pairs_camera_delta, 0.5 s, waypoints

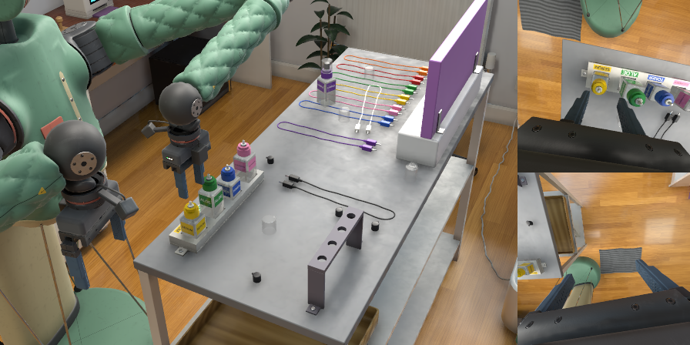R -258 138 1057, 4 82 58, -32 56 -76, 110. L -150 29 1436, 5 82 58, 52 -51 68, 50. Base. Camera 998, -4 -82 -58

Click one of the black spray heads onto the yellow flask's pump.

R: position x=+0 y=+0 z=+0 rotation rx=-0.1 ry=+0.0 rz=+0.0 | L: position x=-2 y=+53 z=+26 rotation rx=-0.1 ry=-7.8 rz=-5.3 | base forward=+0 left=+0 turn_left=+0.0
